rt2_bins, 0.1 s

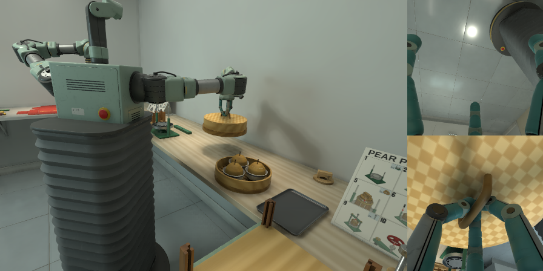R 517 -479 251, 0 0 -100, -72 70 0, 0, tips 0 -8 147, 7 3 146, -5 3 147. L 377 299 350, 0 0 -100, 0 -100 0, 142, tips 0 82 147, 71 -41 147, -71 -41 147. Base. Camera -705 -513 490, 94 13 -30, 15 -99 5

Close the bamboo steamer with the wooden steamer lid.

0 110 122 128 128 128 129 255 128 128 128 128 128 128 128 128 128 128 128 128 128 128 128 0 128 128 128 128 128 128 128 128 128 128 128 128
